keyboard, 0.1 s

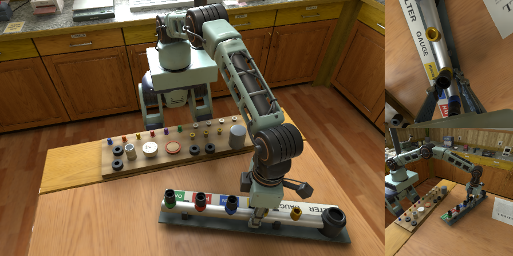R 148 643 318, 0 100 1, -11 1 -99, 30. Base. Camera 694, -1 71 70, 100 2 0

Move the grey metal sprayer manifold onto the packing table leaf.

> r5 x12
